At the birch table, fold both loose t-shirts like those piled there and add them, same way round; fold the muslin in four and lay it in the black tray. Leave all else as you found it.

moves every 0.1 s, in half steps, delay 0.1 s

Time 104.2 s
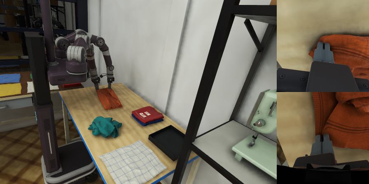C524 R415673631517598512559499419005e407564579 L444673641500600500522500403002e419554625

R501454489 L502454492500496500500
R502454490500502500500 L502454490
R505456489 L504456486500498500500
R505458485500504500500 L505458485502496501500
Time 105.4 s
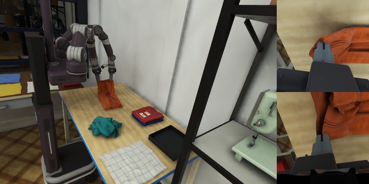C524 R420645620517598512555501416003e410533570 L448645631500600500530500405002e416528614

R513468468500502500500 L513466468500496500500
R514468467 L513468468500496500500
R515470465500502500500 L514470467
R515474463500504500500 L515472465500498500500
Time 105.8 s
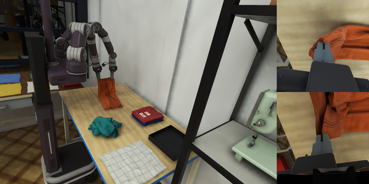C524 R422639614517598512554501416003e411527566 L451639625500600500532500405002e416524610

R514476467 L515474467500496500500
R508484477 L508484479
hold
hold
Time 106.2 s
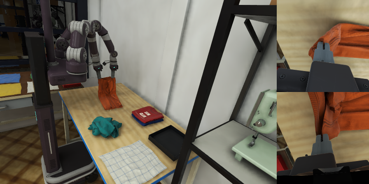C524 R425634608517598512553502415003e413522561 L453635620500600500534500406002e416520606

hold
hold
hold
hold
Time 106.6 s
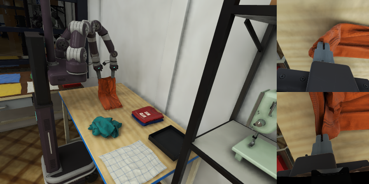C524 R425635608517598512553501415003e413522561 L453635620500600500534500406002e416520606

hold
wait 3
B500498500
B498490500
B495476499
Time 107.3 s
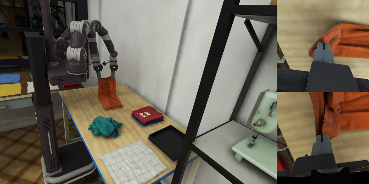C524 R425635608517598512553501415003e413522561 L453635620500600500534500406002e416520606

B493462499
B492451498
B490445498
B489444498
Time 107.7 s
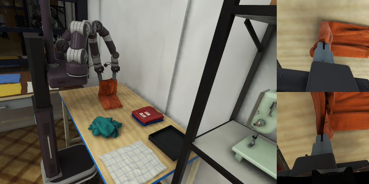C524 R432635594517598512552501415003e420521546 L460635605500600500533500406002e423520591

B490449498
B492457498
B495469499
B497483500
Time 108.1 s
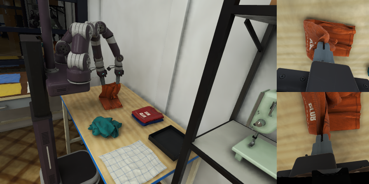C524 R442635571517598512552502415003e429522525 L470635583500600501533501405002e432520570

hold
hold
hold
hold
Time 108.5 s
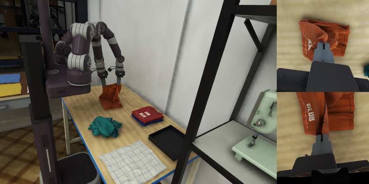C524 R443635568517598512552501415003e431522521 L472635580500600500533500406002e434520566

hold
hold
hold
hold
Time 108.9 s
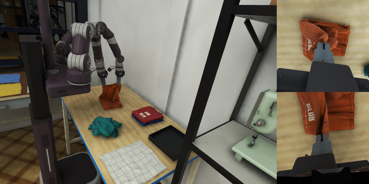C524 R443635568517598512552501415003e431522521 L472635579500600500533500405002e434520566

hold
R500496482507502503500 L499496488507498503500
R503496466513502506500 L502494477513496506500
R509506462514502509500 L507502470515496505500
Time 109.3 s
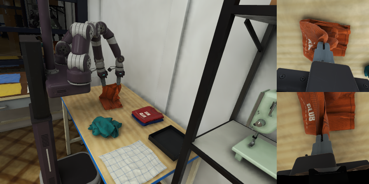C524 R443635567516598514551504414003e431521520 L472635579499600502533502406002e434520565

R513516464514504509500 L513514468517498506500
R513522468514504507500 L514522471517498506500
R511524472514504507500 L511524472515496505500
R508526473514504509500 L510524474515496505500
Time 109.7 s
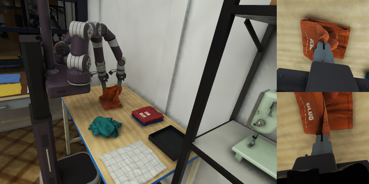C524 R446638560511596524549516414003e435521513 L474638573493599514535516408002e438524557

R508526473515502510500 L508526473515496505500
R508528475516502508500 L508528475515496505500
R508528475514504507500 L508530477514496507500
R507530477514504507500 L508532479514498507500
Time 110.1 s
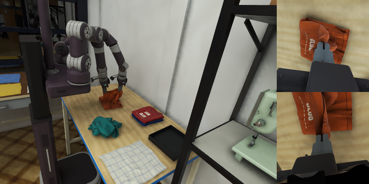C524 R448644554505594535546529416003e438527505 L476644567488596526537528411002e443531550

R507532481514504509500 L507532481515498505500
R506532483514502509500 L507532481515496505500
R506534483514502507500 L506534483515496505500
R505534485514504507500e534534523 L504534486515496505500
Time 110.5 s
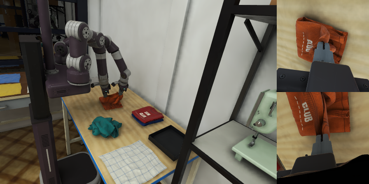C524 R450651550500590544541540418003e442534503 L478651563483592536537540416002e447542543

R503532488514504507500e532534517 L503532488515498505500e508530488
R501518494509502504500e519524507 L501520494
R499504497 L499506497504500502500
hold
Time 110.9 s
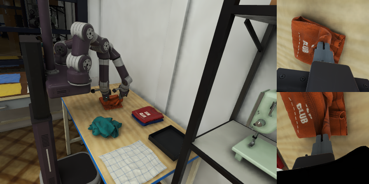C524 R451658547497585553537550422003e448541506 L479658561479587545537550422002e451552538

hold
hold
hold
R497500501 L499498502
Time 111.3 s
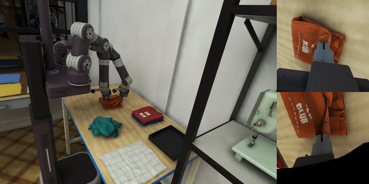C524 R451658547497585553537550422003e448541506 L479658561478587545537550422002e451552538

hold
L497498501
hold
hold
Le497508501
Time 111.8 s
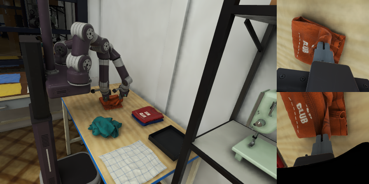C524 R451658547497585553537550422003e448541506 L479658561478587545537550422002e451552538

hold
hold
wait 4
R496494505498500499500 L496494505498500499500
R493486510495500497500e490484513 L492490512493500497500e497492505
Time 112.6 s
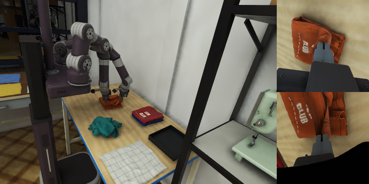C524 R451658547497585553537550422003e448541506 L479658561478587545537550422002e450552538

R489476519487500494500e481468522 L488482521487500494500e490490511
R484470528481498489500 L483476532482500491500
R482466533479498488500 L478472536477500489500
R484462534477498487500 L477470538477502489500
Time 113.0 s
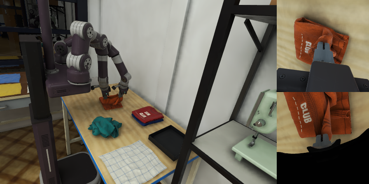C524 R449654551501589545540541418003e443535509 L477655565482591537539541418002e447546544

R478466532477498492500 L481472535480502491500
R477470529481498493500 L483476532482502491500e489456546
R484472528482498491500e475508488 L485478533482502491500
R485468531479498488500e479492525 L482476533480500491500e490480526
